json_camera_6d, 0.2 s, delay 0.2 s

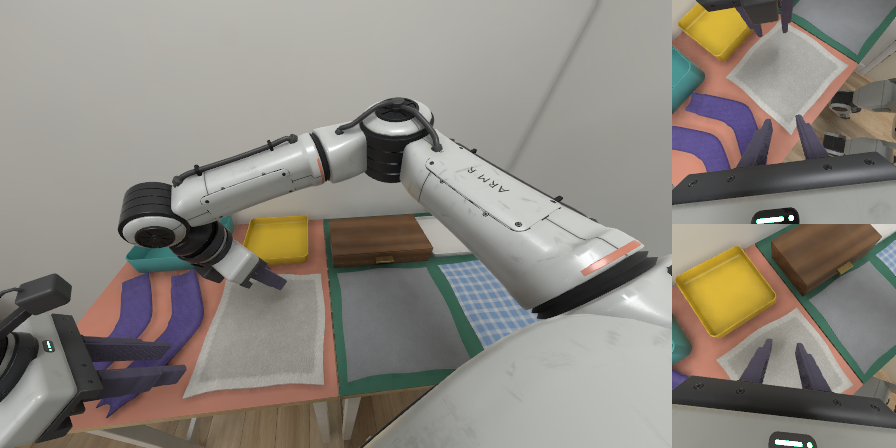R -139 112 478, 27 47 84, 79 39 -48, 44. L -265 215 348, 27 47 84, 80 38 -47, 44. Base. Head -31 39. Camera 1273, 0 -77 -64
{"right": {"position": [-0.139, 0.112, 0.478], "rotation": [0.551, -0.791, 0.268, 0.789, 0.389, -0.475], "gripper": 0.044}, "left": {"position": [-0.265, 0.215, 0.348], "rotation": [0.542, -0.794, 0.275, 0.797, 0.383, -0.468], "gripper": 0.044}, "base": [0.000, 0.000, 0.000], "head": [-0.539, 0.689]}

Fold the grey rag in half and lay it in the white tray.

{"right": {"position": [-0.139, 0.112, 0.478], "rotation": [0.550, -0.791, 0.268, 0.790, 0.388, -0.474], "gripper": 0.044}, "left": {"position": [-0.265, 0.215, 0.348], "rotation": [0.543, -0.793, 0.275, 0.797, 0.383, -0.468], "gripper": 0.044}, "base": [0.000, 0.000, -0.045], "head": [-0.539, 0.689]}
